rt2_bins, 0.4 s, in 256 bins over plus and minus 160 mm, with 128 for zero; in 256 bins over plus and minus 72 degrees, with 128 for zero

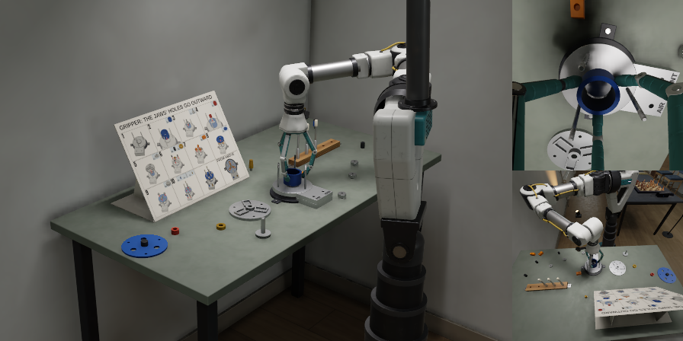R 403 -392 65, 0 0 -100, -77 64 0, 49, tips 0 -30 199, 27 16 199, -27 16 199. Base. Camera -204 1749 1043, 29 -87 -40, -95 -32 1

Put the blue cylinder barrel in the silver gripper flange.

0 128 128 122 128 128 128 205 128 128 128 128 128 128 129 129 128 128 128 128
